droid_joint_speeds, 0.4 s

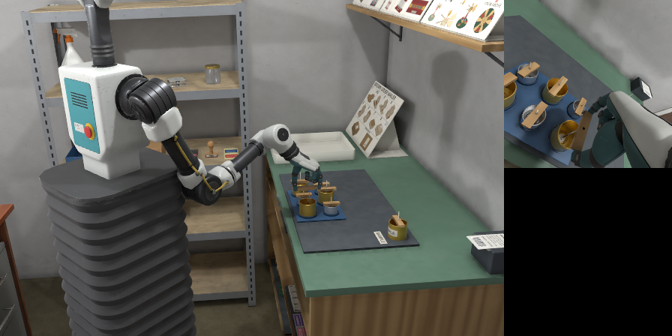R joints 21 0 89 -25 -81 40, 534 -298 127, 1 0 -100, 74 -68 1, 45, tips 15 6 124, 15 87 125, 6 44 64, -10 42 58, -22 42 52. Torso joints 428. Base. Camera -765 -1285 850, 67 64 -37, 68 -73 -3

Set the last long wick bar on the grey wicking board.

[-0.11, 0.16, 0.23, 0.18, -0.14, -0.05, 0.69, 0.000, 0.000, 0.000, 0.000, 0.000, 0.000, 0.000, 0.000, 0.000, 0.000, 0.000, 0.000, 0.000, 0.000, 0.000, 0.000, 0.000, 0.000, 0.000]
